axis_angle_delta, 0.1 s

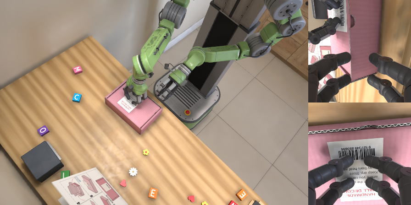R 622 -8 83, 11 -1 -99, -1 100 -1, 13, tips 19 -15 145, 18 14 144, -18 16 146, -18 -16 146. L 511 69 76, 86 2 -50, -50 -1 -86, 24, tips 18 20 147, 18 -20 146, -18 -20 146, -18 20 147. Base. Camera 1036 357 1140, -39 -24 -89, -71 70 13

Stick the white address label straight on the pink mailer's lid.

right position: 0.0 -0.1 -0.6; rotation: 0.28 -0.96 0.04 0.6; gripper: 2.0; thumb: -0.1 -0.3 0.2; index: 0.0 0.4 0.2; middle: 0.0 0.1 0.0; ring: 0.0 -0.1 0.0
left position: 0.0 0.0 0.0; gripper: 2.4; thumb: 0.0 0.1 0.0; index: 0.0 0.0 0.0; middle: 0.0 0.0 0.0; ring: 0.0 0.0 0.0
base: 0.0 0.0 0.0
